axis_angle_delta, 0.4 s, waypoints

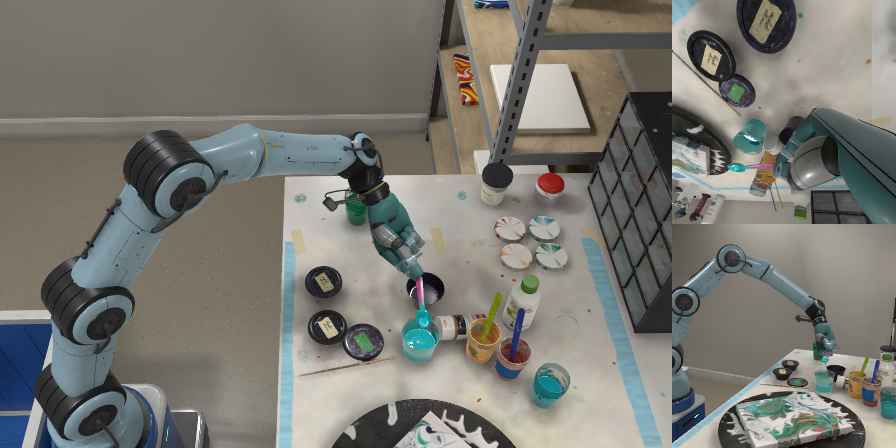R 872 228 883, 55 -83 -7, 7 13 -99, 0, tips 18 48 148, 19 63 149, 8 53 75, -12 51 67, -26 49 61. Camera 694 -572 2026, 2 63 -78, 100 -2 0

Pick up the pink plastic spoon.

position: -0.2 0.2 0.6; rotation: -0.95 -0.08 0.30 1.2; gripper: 0.0; thumb: 0.1 0.7 -0.2; index: 0.1 -0.7 -0.2; middle: 0.0 0.0 0.0; ring: 0.0 0.0 0.0; little: 0.1 -0.1 0.1
